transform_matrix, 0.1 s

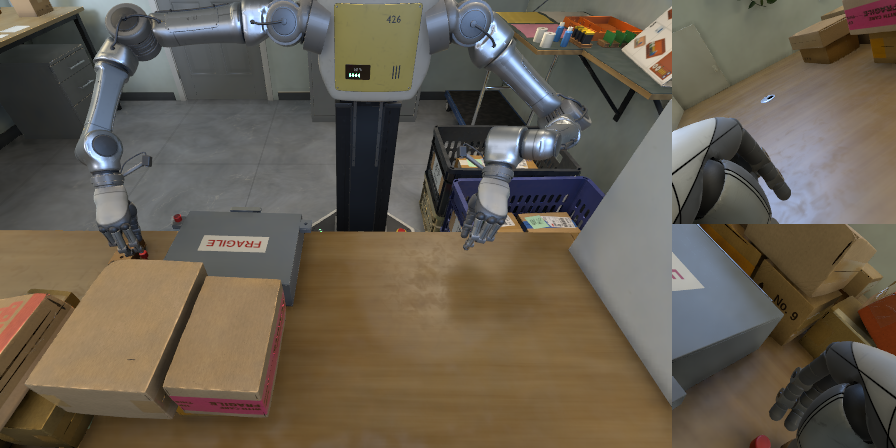R 533 -586 66, 0 0 -100, 96 27 0, 25, tips 15 30 134, 26 72 136, 7 72 135, -11 44 71. L 527 212 94, 13 -23 -96, -98 12 -16, 16, tips 15 -28 134, 16 -73 136, 7 -47 80, -11 -43 72. Base. Camera 1099 -71 682, -72 -3 -69, -3 100 -1
right matrix: -0.274 0.962 -0.001 0.533 0.962 0.274 -0.002 -0.586 -0.002 -0.001 -1.000 0.066; gripper: 0.025; thumb: 0.015 0.030 0.134; index: 0.026 0.072 0.136; middle: 0.007 0.072 0.135; ring: -0.011 0.044 0.071
left matrix: -0.150 -0.980 0.133 0.527 -0.967 0.117 -0.228 0.212 0.208 -0.162 -0.965 0.094; gripper: 0.016; thumb: 0.015 -0.028 0.134; index: 0.016 -0.073 0.136; middle: 0.007 -0.047 0.080; ring: -0.011 -0.043 0.072
base: 0.000 0.000 0.000

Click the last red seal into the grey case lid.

right matrix: -0.275 0.962 -0.001 0.533 0.962 0.275 -0.003 -0.586 -0.003 -0.002 -1.000 0.059; thumb: 0.015 0.031 0.134; ring: -0.011 0.044 0.070
left matrix: -0.150 -0.980 0.132 0.527 -0.966 0.117 -0.230 0.212 0.210 -0.163 -0.964 0.094; ring: -0.011 -0.043 0.071
